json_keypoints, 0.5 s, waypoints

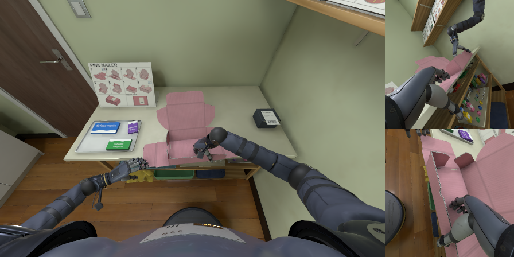R 437 -58 810, -18 -21 -96, 62 73 -28, 86, tips 15 -6 125, 21 95 125, 4 96 125, -12 91 122, -27 91 108. L 362 270 782, 35 -58 -73, -36 64 -68, 91, tips 15 8 124, 21 -97 126, 4 -100 125, -13 -99 122, -28 -98 105. Base. Head 0 52. Camera 125 0 1450, 62 0 -79, 0 -100 0
{"right": {"points": [458.5, -32.7, 925.6, 404.1, -96.9, 825.0, 470.3, -19.3, 795.6], "thumb": [15.1, -5.9, 124.6], "index": [20.6, 94.8, 125.4], "middle": [4.3, 95.7, 124.9], "ring": [-12.2, 91.2, 121.8], "little": [-27.3, 91.4, 108.4]}, "left": {"points": [320.1, 340.0, 869.9, 341.7, 305.2, 744.2, 382.1, 234.5, 819.7], "thumb": [15.0, 7.6, 123.7], "index": [20.6, -97.0, 126.1], "middle": [4.1, -100.0, 125.4], "ring": [-12.7, -98.8, 121.9], "little": [-28.1, -98.2, 105.1]}, "base": [0.0, 0.0, 0.000], "head": [-0.001, 0.907]}

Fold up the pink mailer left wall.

{"right": {"points": [458.6, -32.8, 922.0, 402.8, -98.4, 822.8, 469.1, -20.7, 791.6], "thumb": [14.6, -5.5, 124.7], "index": [20.7, 95.8, 125.3], "middle": [4.3, 96.3, 125.3], "ring": [-12.3, 91.7, 121.7], "little": [-27.6, 92.8, 107.7]}, "left": {"points": [264.5, 329.7, 794.7, 314.6, 272.9, 688.4, 348.8, 231.9, 775.8], "thumb": [15.2, 2.6, 124.3], "index": [20.8, -94.7, 125.0], "middle": [4.2, -94.0, 125.4], "ring": [-12.7, -95.3, 121.9], "little": [-28.2, -96.1, 107.1]}, "base": [-0.1, 0.0, 0.000], "head": [-0.003, 0.907]}
